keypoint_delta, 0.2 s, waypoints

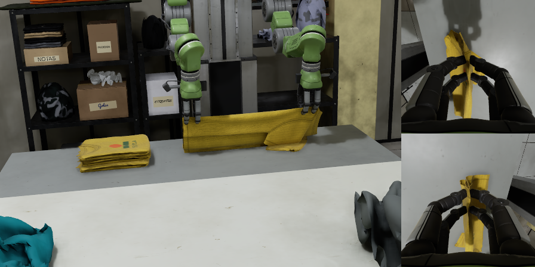R -56 496 1797, -3 98 21, -12 -21 97, 0, tips 18 -7 147, 18 9 147, -18 8 147, -18 -8 147. L 345 496 1851, -2 98 20, 14 20 -97, 0, tips 19 7 147, 18 -9 147, -18 -6 147, -18 11 146. Base. Camera 628, -1 29 96, 100 5 0

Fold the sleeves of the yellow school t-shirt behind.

R501513485499498506499497506t500535475i500454463m500454461r500548460 L502512485499499506499498505t500466477i500546463m500545462r500454464
